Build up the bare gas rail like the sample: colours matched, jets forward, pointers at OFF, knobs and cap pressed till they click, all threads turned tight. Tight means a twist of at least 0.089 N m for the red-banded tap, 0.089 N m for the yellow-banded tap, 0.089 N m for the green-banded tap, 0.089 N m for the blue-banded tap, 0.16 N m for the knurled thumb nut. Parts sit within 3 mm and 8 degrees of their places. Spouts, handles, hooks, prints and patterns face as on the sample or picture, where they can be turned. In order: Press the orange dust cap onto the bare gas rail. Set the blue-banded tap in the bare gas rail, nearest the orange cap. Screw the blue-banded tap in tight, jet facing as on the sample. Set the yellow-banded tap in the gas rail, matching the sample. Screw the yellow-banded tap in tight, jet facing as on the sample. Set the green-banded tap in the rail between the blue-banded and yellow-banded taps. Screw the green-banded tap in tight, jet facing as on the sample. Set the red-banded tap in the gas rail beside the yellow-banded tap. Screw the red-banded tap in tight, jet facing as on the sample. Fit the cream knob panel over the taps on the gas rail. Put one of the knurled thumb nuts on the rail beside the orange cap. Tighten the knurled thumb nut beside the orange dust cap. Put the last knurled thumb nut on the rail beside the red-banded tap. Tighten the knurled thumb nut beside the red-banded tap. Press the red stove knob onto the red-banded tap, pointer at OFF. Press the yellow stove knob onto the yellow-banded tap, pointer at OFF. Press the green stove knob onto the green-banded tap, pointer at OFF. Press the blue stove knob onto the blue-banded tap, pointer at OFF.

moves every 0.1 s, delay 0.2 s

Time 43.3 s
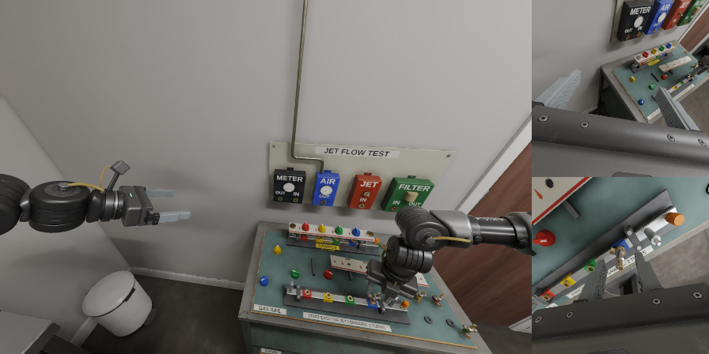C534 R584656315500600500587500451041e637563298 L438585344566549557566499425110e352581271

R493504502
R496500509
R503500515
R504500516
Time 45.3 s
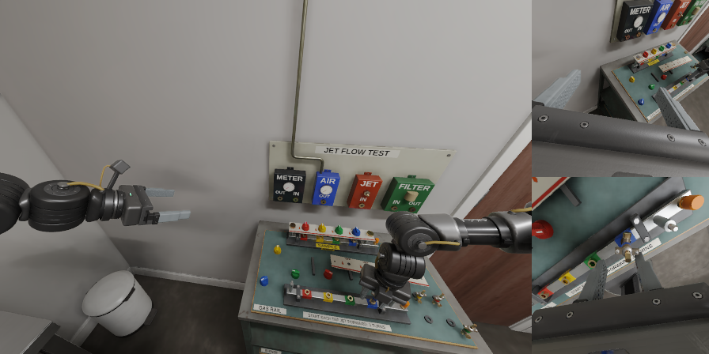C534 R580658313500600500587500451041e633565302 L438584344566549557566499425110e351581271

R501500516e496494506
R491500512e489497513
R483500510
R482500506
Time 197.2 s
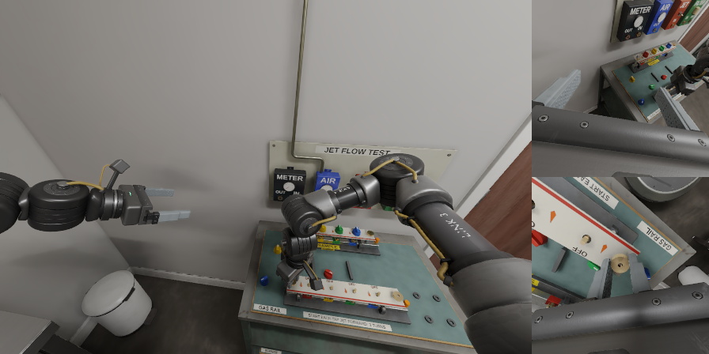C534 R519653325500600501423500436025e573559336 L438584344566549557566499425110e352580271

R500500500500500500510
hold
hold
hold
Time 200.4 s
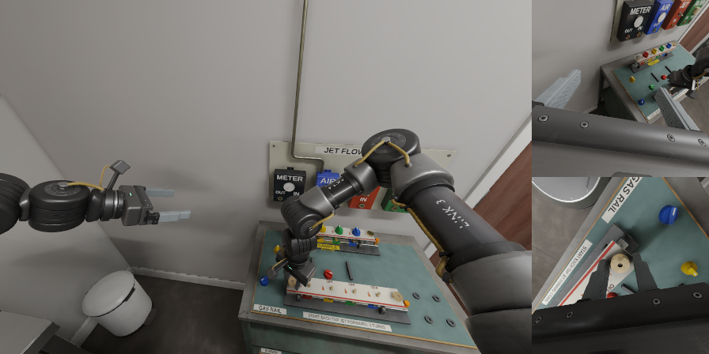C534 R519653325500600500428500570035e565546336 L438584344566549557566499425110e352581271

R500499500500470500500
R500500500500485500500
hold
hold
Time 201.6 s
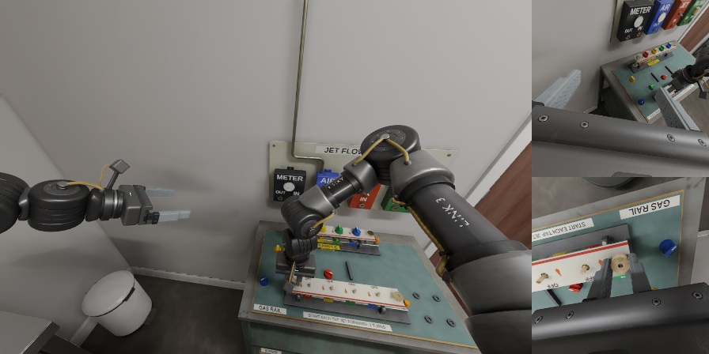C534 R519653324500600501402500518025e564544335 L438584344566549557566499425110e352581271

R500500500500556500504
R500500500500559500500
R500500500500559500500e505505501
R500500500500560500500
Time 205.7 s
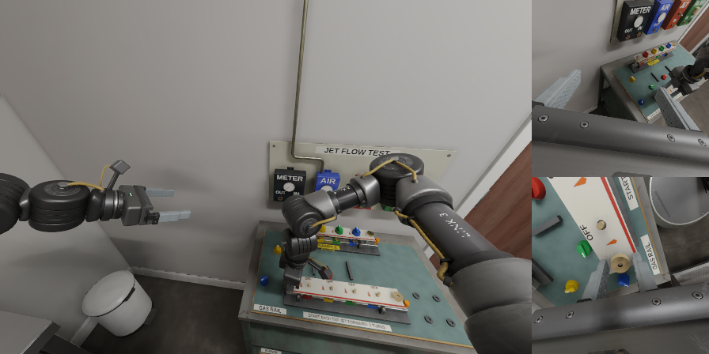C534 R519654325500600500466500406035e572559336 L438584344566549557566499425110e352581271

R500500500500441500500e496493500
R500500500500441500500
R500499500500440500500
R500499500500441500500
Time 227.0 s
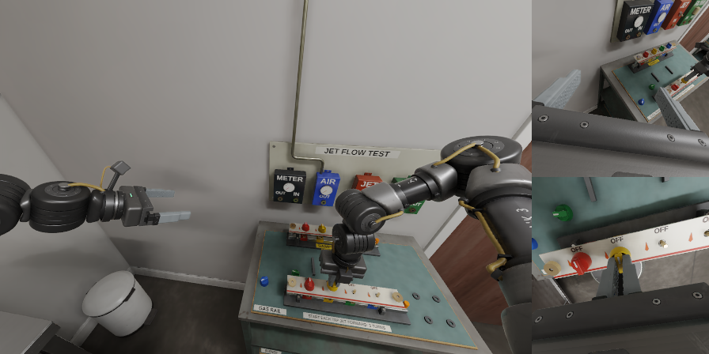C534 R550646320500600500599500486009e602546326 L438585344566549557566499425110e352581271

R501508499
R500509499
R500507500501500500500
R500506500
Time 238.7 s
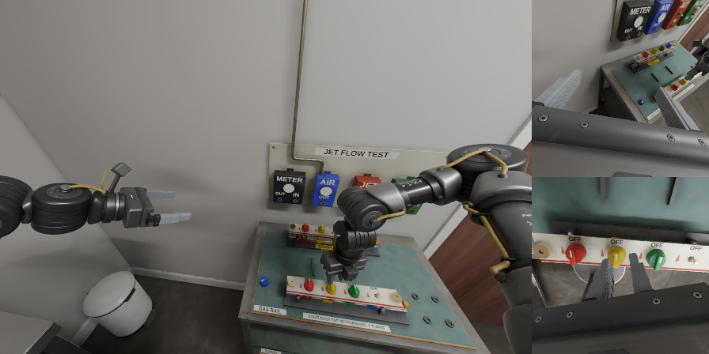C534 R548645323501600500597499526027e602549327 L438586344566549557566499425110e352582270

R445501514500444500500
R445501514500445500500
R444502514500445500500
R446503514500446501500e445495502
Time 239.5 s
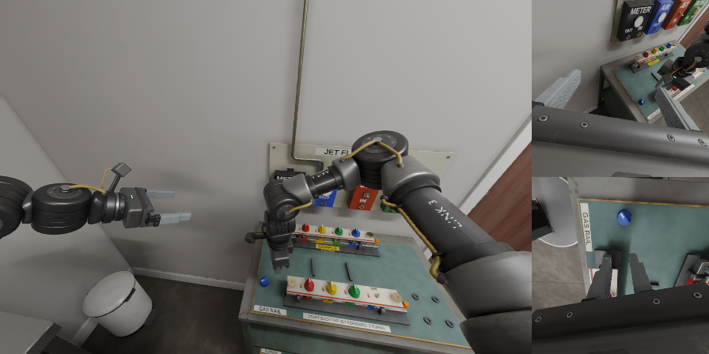C534 R504647334501600499477501597027e556546336 L438586344566549557566499425110e352582271

R494541502
R500535500
R502526499500500500500
R501512500
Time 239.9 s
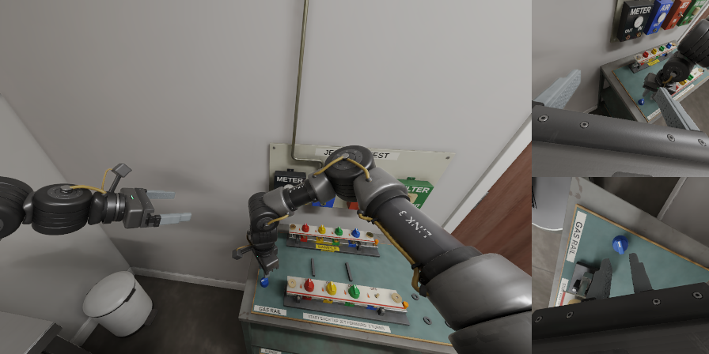C534 R496661337500600500450500586027e546557335 L438587344566549558566499425110e352582270

R500504500
hold
hold
R501507500
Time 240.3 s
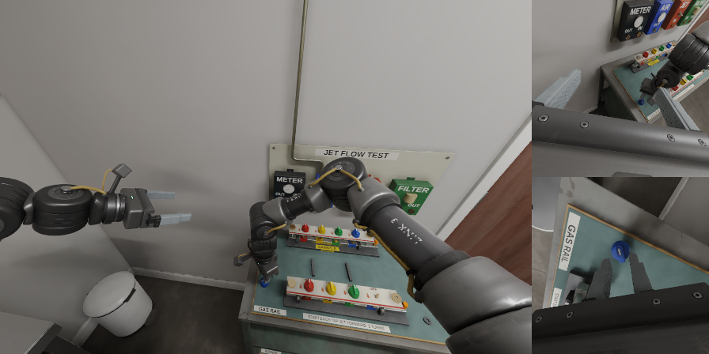C534 R496668337501600500449500586027e544562335 L438587344566549557566499425110e351582270

R500514500
R500516499
R500513500
R500509500
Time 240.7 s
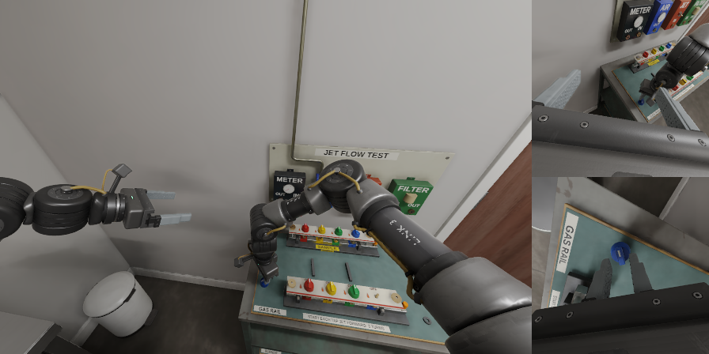C534 R496671337500600500449500586027e544564335 L438587344566549557566499425110e351582270

R500506500500500501473
hold
hold
hold
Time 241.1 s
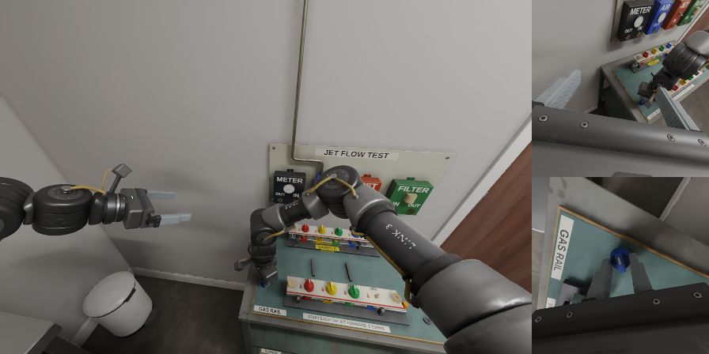C534 R496675337500600500449500586025e544568335 L438587344566549557566499425110e352582270

R500498500
R500492500
R500482500
R500468500
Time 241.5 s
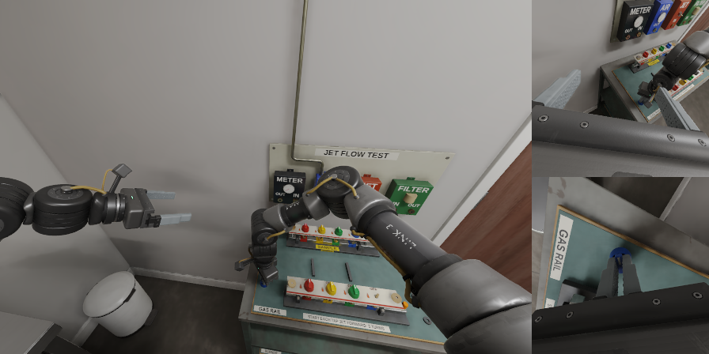C534 R496675337500600500450500586009e544568335 L438587344566549557566499425110e352582270

R500457499
R501450499500502500500
R504450499500505499500
R515456496500513499500
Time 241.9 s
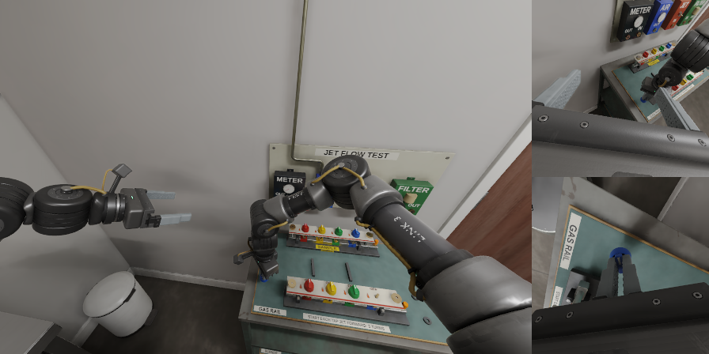C534 R496664337499600500449500586009e546559335 L438587344566549557566499425110e352582270

R528464493500524500500
R545477490499535500500
R556489488499543500500e554493498
R562495486499548500500
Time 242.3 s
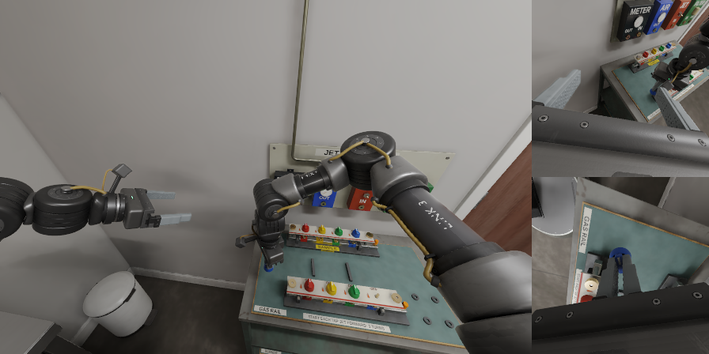C534 R502645335500600501466499594009e555546336 L438587344566549557566499425110e352582270

R563496485500549500500
R562496485500548499500
R561497484499548499500
R562496485499549500500e561498477
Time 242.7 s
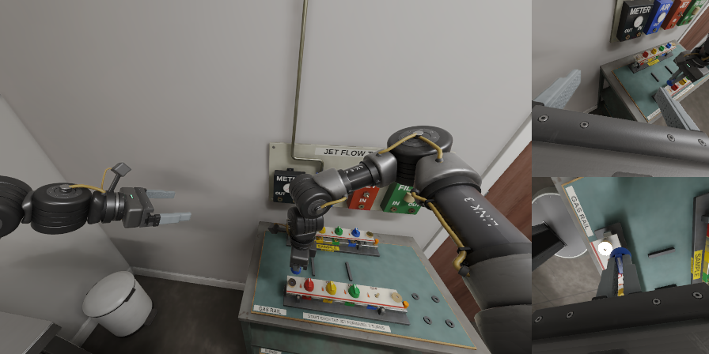C534 R525641330499600500530500596009e579543333 L438586344566549557566499425110e351581270

R561496485500549500500e561497472
R562496485500549500500e563499465
R562497485499548500500e561502459
R560496486499543500500
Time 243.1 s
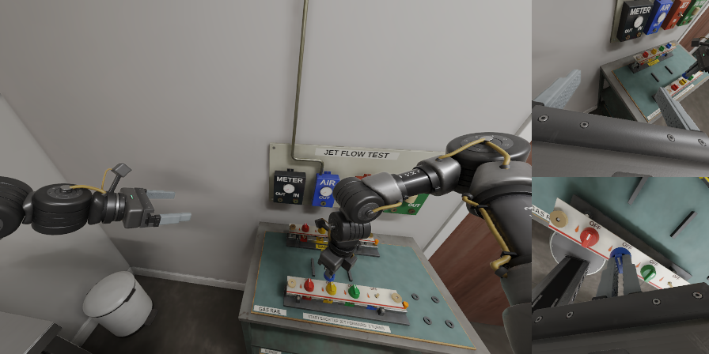C534 R550640324500600500583500555009e605544324 L438586344566549557566499425110e352582270

R555498486500536499500
R546508488500524499500
R535519492500512499500
R520523496
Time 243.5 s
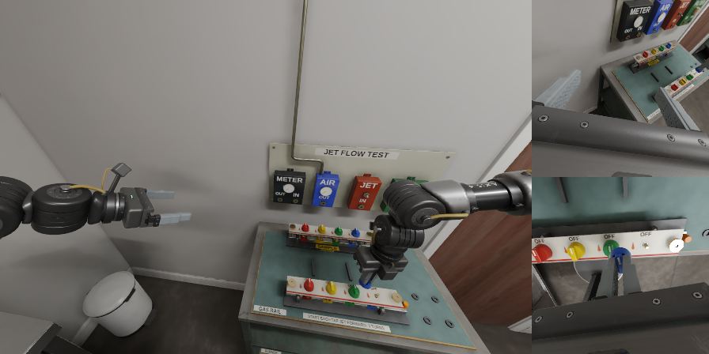C534 R574638317499600500600501497009e629545306 L438586344566549557566499425110e351582270

R508520499
R501512500
hold
R499500500
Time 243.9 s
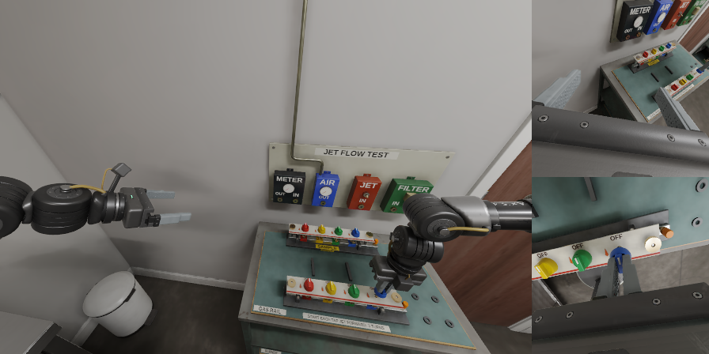C534 R584645315500600500599500486009e636552298 L438586344566549557566499425110e351582271

hold
hold
R500504501
R500508501
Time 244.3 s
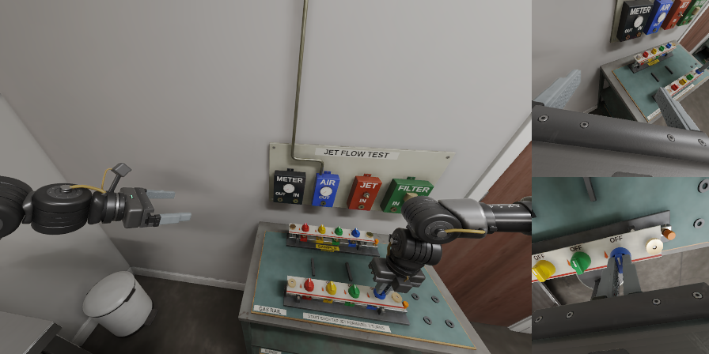C534 R584647315500600500599500486009e636552299 L438586344566549557566499425110e352582271

R500509500
R500508499
R500505500
R500504500
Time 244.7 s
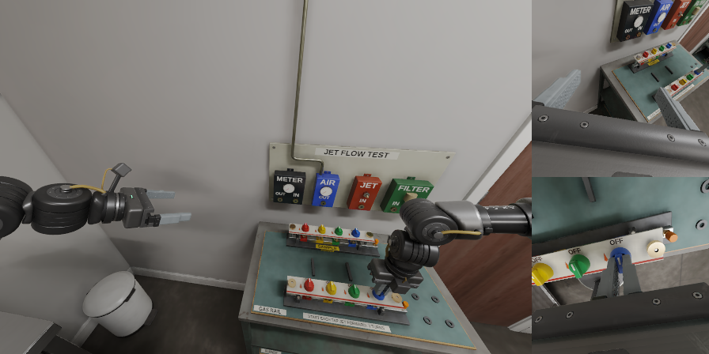C534 R584650315500600500599500486009e636554299 L438586344566549557566499425110e352582270

hold
hold
hold
R500504500
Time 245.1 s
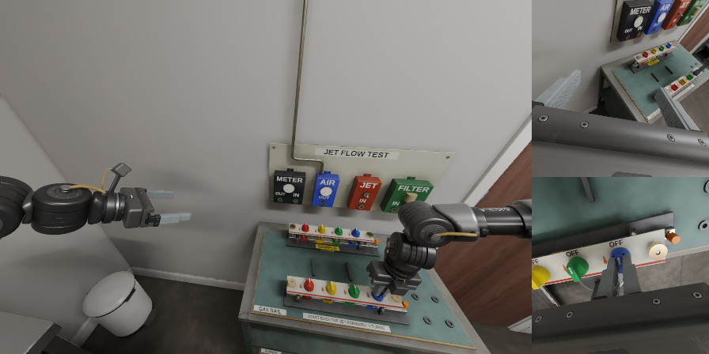C534 R584652315500600500599500486009e636555300 L438586344566549557566499425110e351582270

R500507500
R500510500
R500513500
R500516500
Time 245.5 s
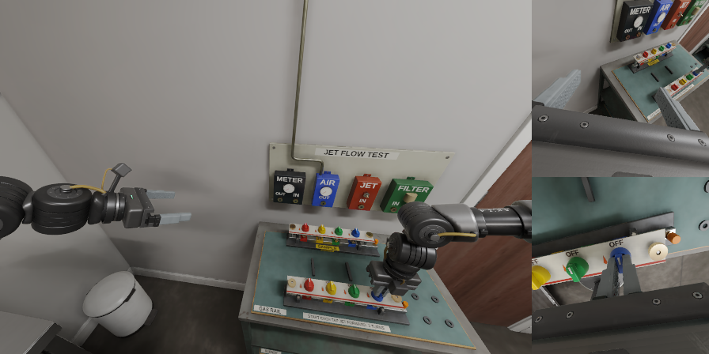C534 R584652316500600500599500486009e636555300 L438586344566549558566499425110e352582271

R500517500
R501518500
R501517500
R501514500
R501509500
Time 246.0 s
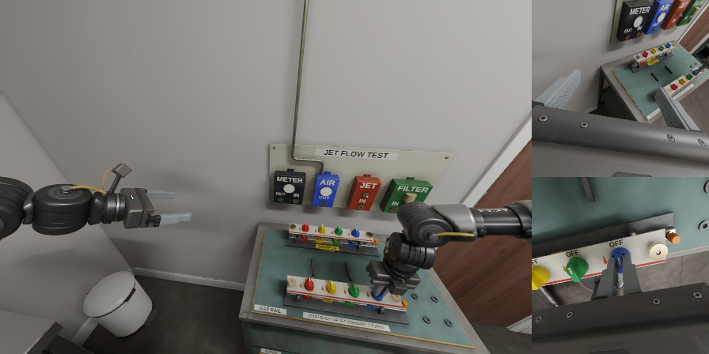C533 R585652317500600500599500486009e636555301 L438586345566549558566499425110e352582272

R500505500
R500501500
R500499500
R500498500
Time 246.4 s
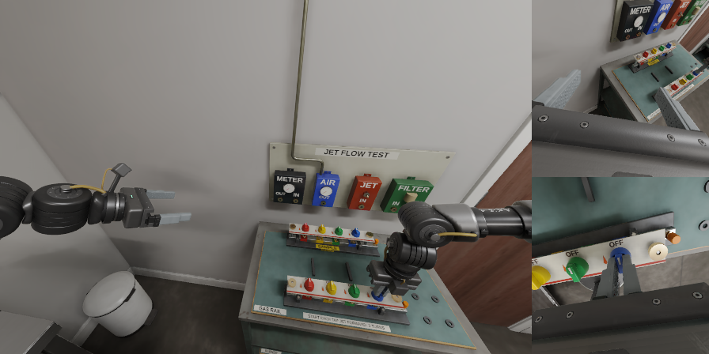C534 R584652316500600500599500486009e636555300 L438586344566549557566499425110e352582271

hold
hold
R500498500500500500513
hold
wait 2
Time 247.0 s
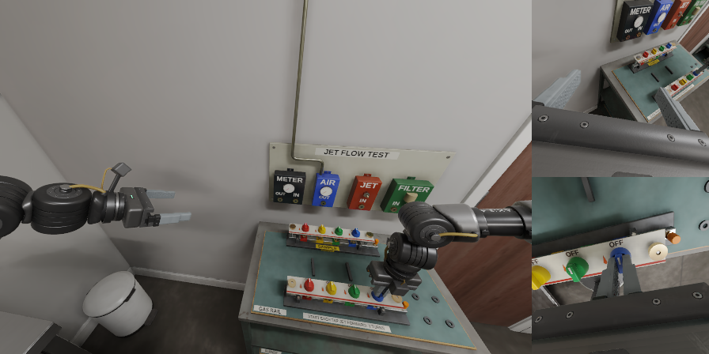C534 R584652315500600500599500486009e636555299 L438586344566549557566499425110e351582270

hold
hold
R500495500
R500487499
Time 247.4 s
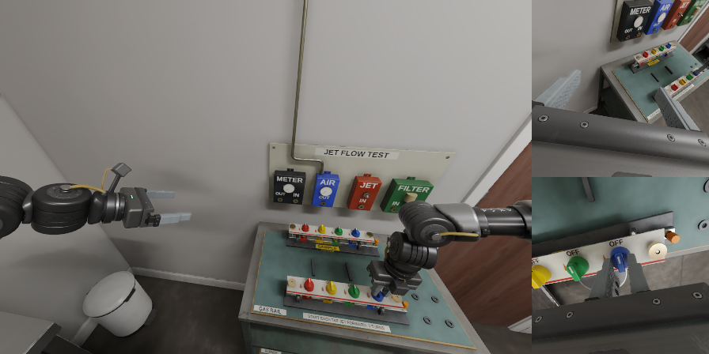C534 R584651315500600500599500486022e636555299 L438586344566549557566499425110e352582271

R499475494
R498463487
R498462483
R498471483e501475493
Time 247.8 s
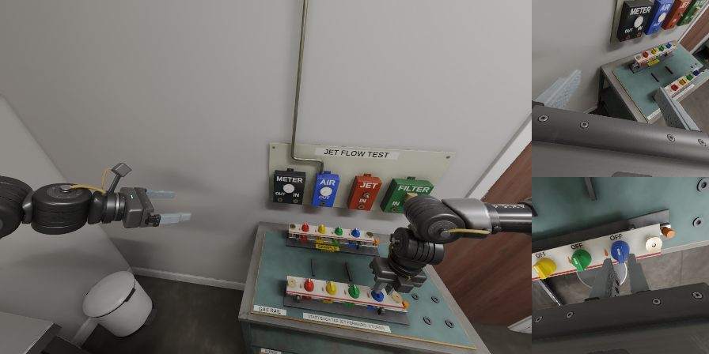C534 R584644314500600500599500486022e637552298 L438586344566549557566499425110e351582270

R499483487e496474497
R499493494e496483500
hold
hold
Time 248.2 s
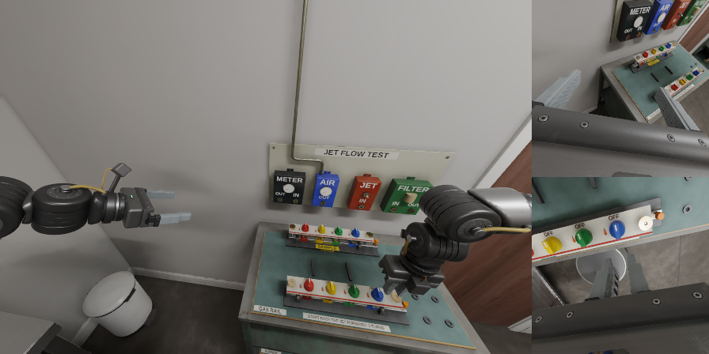C534 R583633308500600500599500486022e638543295 L438586344566549558566499425110e351582271

hold
hold
hold
hold
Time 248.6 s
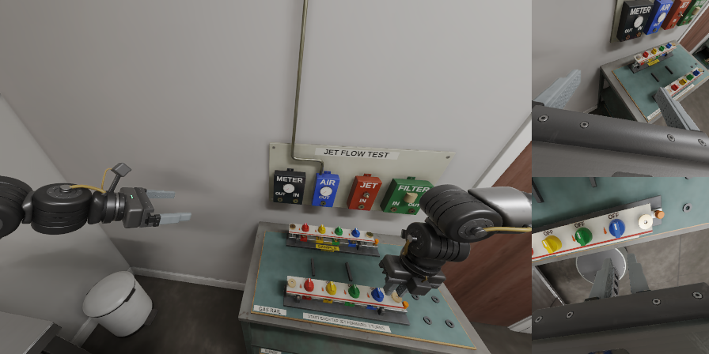C534 R583634308500600500599500486022e637542294 L438586344566549557566499425110e351582270

hold
hold
hold
hold
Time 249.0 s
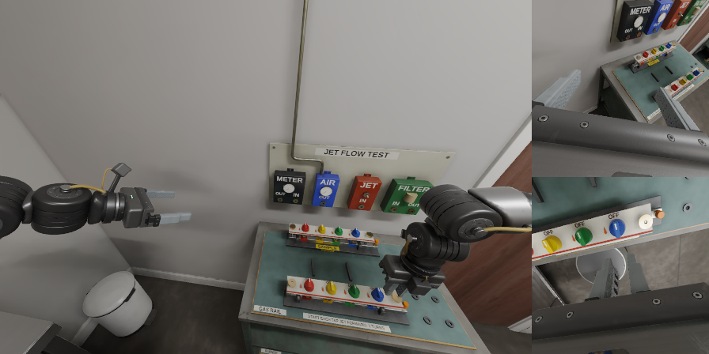C534 R583633308500600500599500486022e638542294 L438586344566549557566499425110e352582270

hold
hold
hold
hold
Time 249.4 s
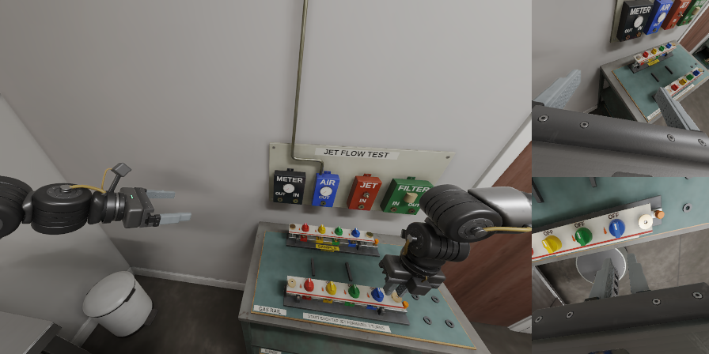C534 R583634308500600500599500486022e637542295 L438586344566549557566499425110e351582270

done
